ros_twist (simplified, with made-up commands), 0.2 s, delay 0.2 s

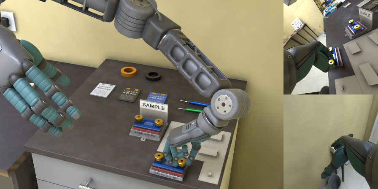R 571 -59 1243, 46 52 -72, 81 -58 10, 96, tips 15 -12 123, 21 106 124, 4 106 125, -13 107 122. L 537 318 845, 1 0 -100, 85 52 0, 16, tips 15 -32 124, 24 -62 125, 6 -63 125, -10 -43 55. Base. Camera 966 -362 1547, -54 65 -53, 77 64 -1

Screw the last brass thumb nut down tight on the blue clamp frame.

right_twist: {linear: {x: 0.000, y: 0.000, z: 0.000}, angular: {x: 0.00, y: 0.00, z: 0.00}}
right_gripper: {position: 0.096}
right_thumb: {thumb_x: 0.000, thumb_y: 0.000, thumb_z: 0.000}
right_index: {index_x: 0.000, index_y: 0.000, index_z: 0.000}
right_middle: {middle_x: 0.000, middle_y: 0.000, middle_z: 0.000}
right_ring: {ring_x: 0.000, ring_y: 0.000, ring_z: 0.000}
left_twist: {linear: {x: -0.002, y: 0.003, z: 0.000}, angular: {x: -0.03, y: -0.02, z: -0.47}}
left_gripper: {position: 0.001}
left_thumb: {thumb_x: 0.000, thumb_y: 0.000, thumb_z: 0.000}
left_index: {index_x: 0.000, index_y: 0.000, index_z: 0.000}
left_middle: {middle_x: 0.000, middle_y: 0.000, middle_z: 0.000}
left_ring: {ring_x: 0.000, ring_y: 0.000, ring_z: 0.000}
cmd_vel: {linear: {x: 0.000, y: 0.000}, angular: {z: 0.00}}
